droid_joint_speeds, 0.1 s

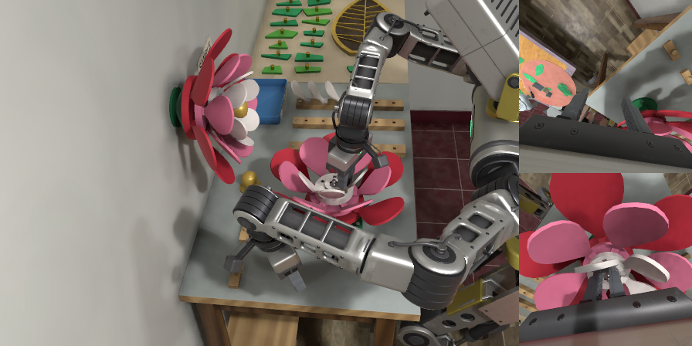R joints 112 -7 -93 84 106 -90 -69, 366 111 175, 10 -5 -99, 37 93 0, 12. L joints 131 62 -124 79 -62 106 52, 415 407 212, -19 -14 -97, 61 -79 0, 60. Torso joints 309. Base. Camera 209 1012 1086, 27 -67 -69, -95 -28 -10

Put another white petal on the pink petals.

[-0.04, -0.01, -0.02, 0.01, -0.03, 0.03, 0.02, 0.92, 0.00, 0.00, 0.00, 0.00, 0.00, 0.00, 0.00, 0.45, 0.000, 0.000, 0.000, 0.00]
